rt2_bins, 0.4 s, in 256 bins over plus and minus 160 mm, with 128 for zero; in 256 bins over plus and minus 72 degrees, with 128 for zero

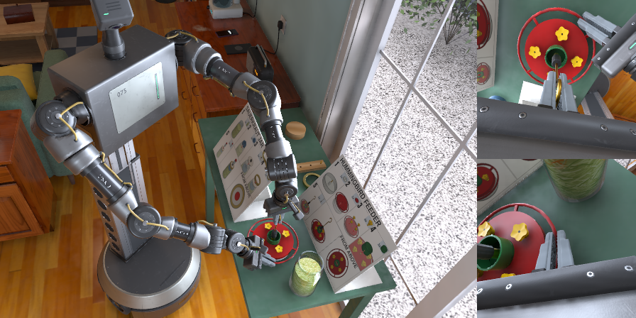R 683 41 37, 59 45 -67, 49 -86 -14, 5. L 634 126 164, 0 0 -100, -54 -84 0, 5. Camera 941 -637 1324, -37 57 -73, 80 59 6

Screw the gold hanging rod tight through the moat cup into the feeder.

0 128 128 128 128 128 128 254 128 128 128 128 128 97 255
